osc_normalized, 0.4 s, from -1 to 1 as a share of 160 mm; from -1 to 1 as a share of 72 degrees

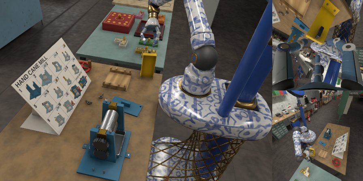R 325 -293 216, -12 71 -69, -98 -20 -3, 62, tips 0 -39 146, 34 19 147, -34 19 146. Base. Camera 247 861 807, 9 -76 -65, -98 -19 8

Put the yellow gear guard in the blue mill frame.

[-0.036, -0.064, -0.107, 0.035, 0.032, -0.017, 0.13, 0.000, 0.000, 0.000, 0.000, 0.000, 0.000, 0.000, 0.000, 0.000, 0.000, 0.000, 0.000]
